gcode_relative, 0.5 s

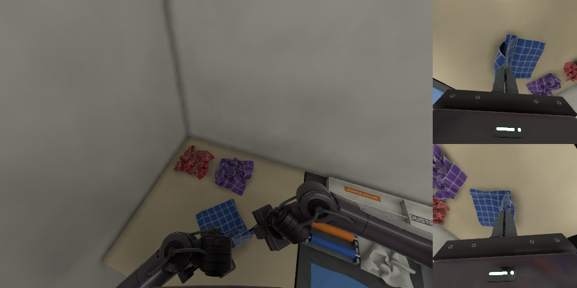R 313 -138 961, 22 17 -96, -88 -40 -27, 2. L 258 -9 962, 24 -5 -97, 86 47 19, 2. Base. Head 0 49. Camera 131 -2 1594, 66 0 -75, 0 -100 0

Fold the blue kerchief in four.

T1 G91 G1 X-13.9 Y-5.9 Z13.2 A1.3 B1.3 C-0.9 S3.3
T2 G91 G1 X-14.6 Y-5.6 Z13.3 A-0.6 B-0.6 C-1.2 S3.8
